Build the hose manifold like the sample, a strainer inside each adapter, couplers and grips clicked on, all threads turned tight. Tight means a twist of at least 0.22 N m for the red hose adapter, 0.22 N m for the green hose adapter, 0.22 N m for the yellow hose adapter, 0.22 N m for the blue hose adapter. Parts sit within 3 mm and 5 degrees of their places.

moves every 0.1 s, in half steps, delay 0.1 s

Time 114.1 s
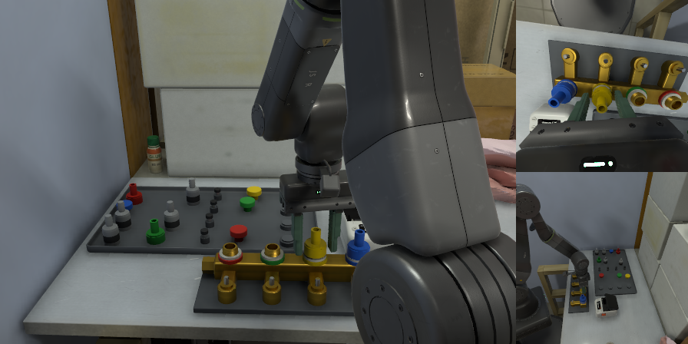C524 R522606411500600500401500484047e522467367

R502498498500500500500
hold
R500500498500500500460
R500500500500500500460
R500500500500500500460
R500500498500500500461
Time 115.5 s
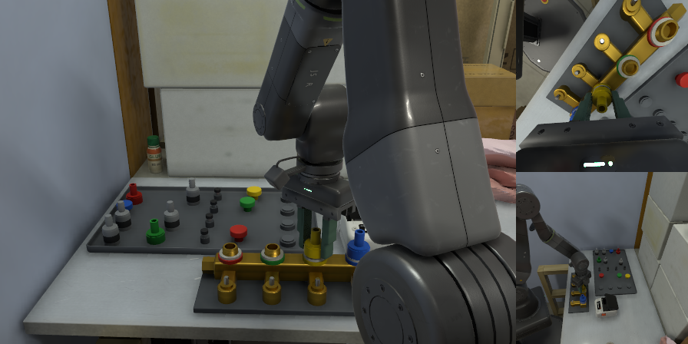C524 R522606411499600500438500579035e523467367

R500498500500610498500
R500498500500610498500
R500498500500610498500
R498498500500610498500
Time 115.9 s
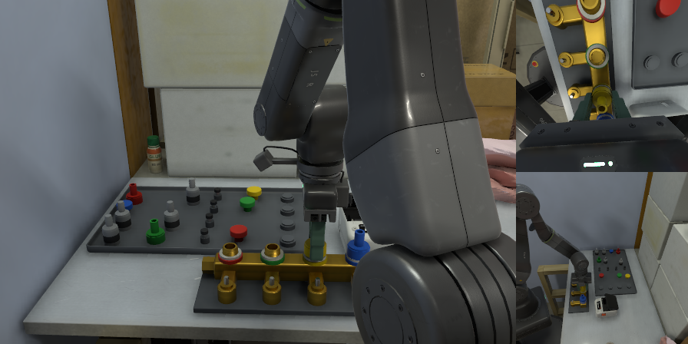C524 R522606411499600500517500599035e523467367

R498498500500610498500
R498498500500610500500
R500498502500610500500
R500498502500610500500
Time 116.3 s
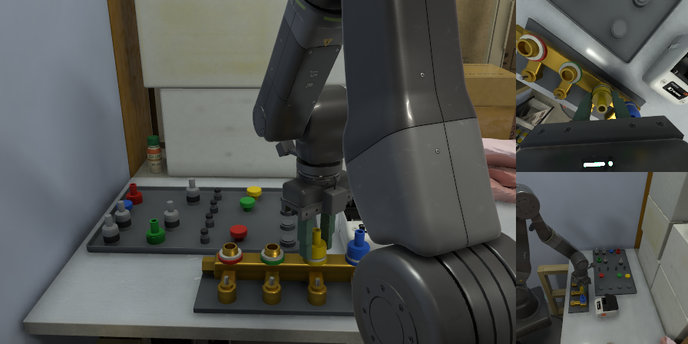C524 R522606411500600500585500553035e522467367

R500498502500610500500
R500498502500610498500
R500498502500610498500
R500498502500610498500
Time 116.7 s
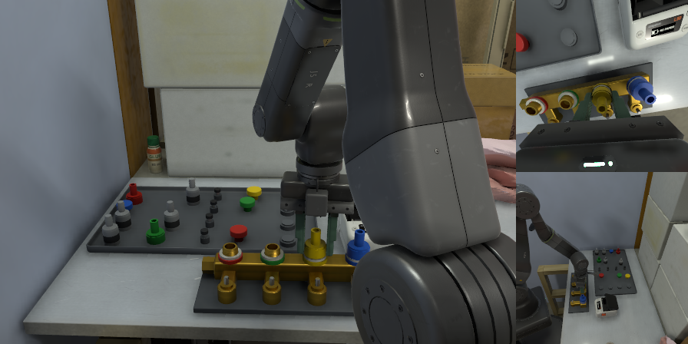C524 R521606411500600500596500473035e522467367

R500498502502610498500
R502496502500610498500
R502496502500610498500
R502496502500608498500
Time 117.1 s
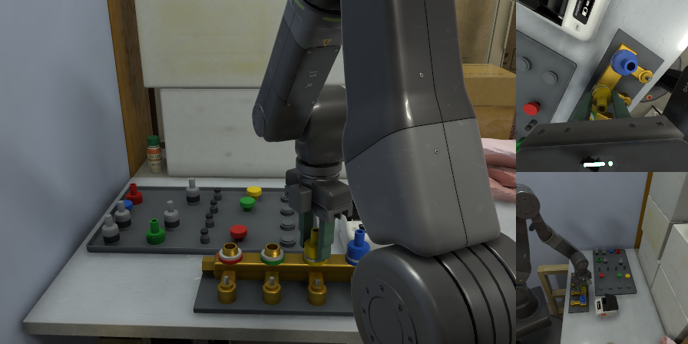C524 R521607411499600500545500411035e522467367

R502496502500608498500
R502496500500610498500
R502496500500610498500
R502496500498610498500
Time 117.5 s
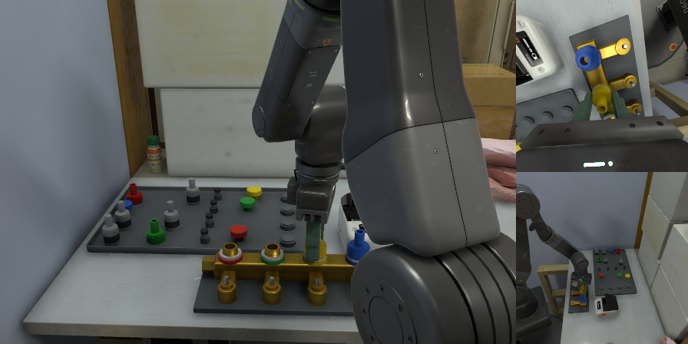C524 R521607411500600500464500407035e522467367

R502496500498602498500
R502496500500564498500
R502496500500522500500
R502496500500504500500
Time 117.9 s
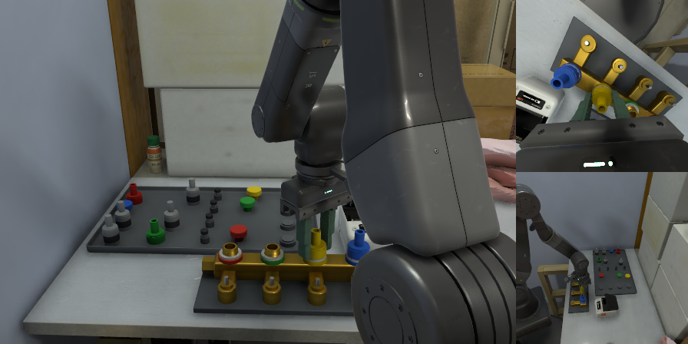C524 R521607411500600500418500443035e522467367

hold
hold
R502496500500498500512
hold
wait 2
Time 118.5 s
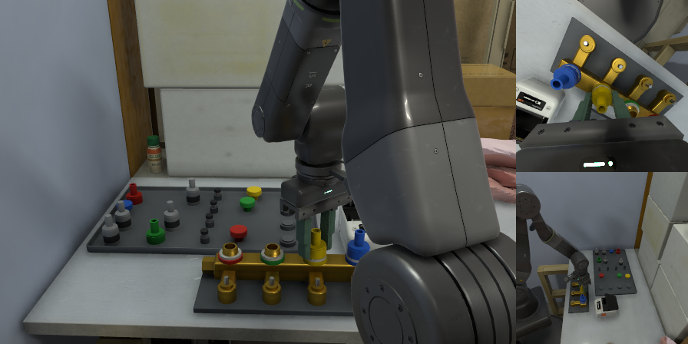C524 R521607411500600500418500443035e522467367

hold
hold
R500500498500494500500
R500500498500458500500
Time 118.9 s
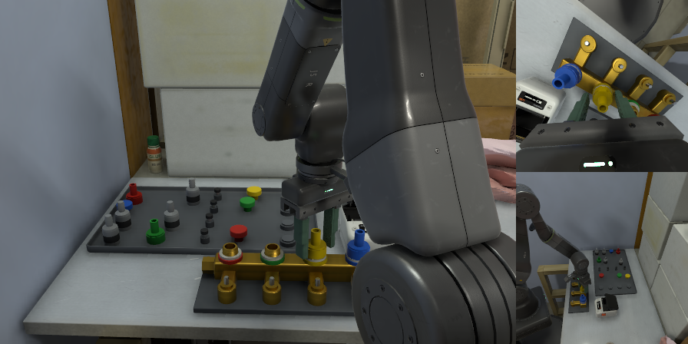C524 R522606412500600500418500442047e522467367

R500500498500418500500
R500498498500400500500
R502498498500396500500
R502498500500396500500
